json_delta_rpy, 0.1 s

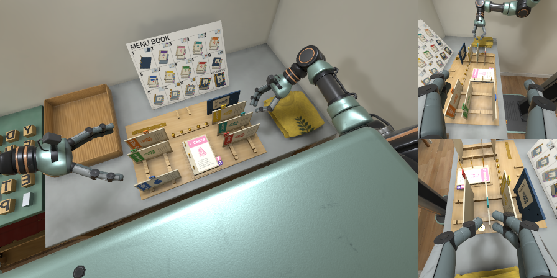R 457 -369 162, 2 64 -77, 100 -5 -2, 16, tips 0 -17 145, 12 17 147, -12 16 146. L 382 143 316, 0 -87 -50, -100 0 0, 126, tips 0 75 145, 12 -74 147, -12 -74 147. Base. Camera 111 -24 777, 41 -16 -90, -37 -93 0

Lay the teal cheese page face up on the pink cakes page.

{"right": {"position": {"x": 1.0, "y": 3.9, "z": -13.8}, "rotation": {"roll": -0.5, "pitch": -0.2, "yaw": 0.5}}}
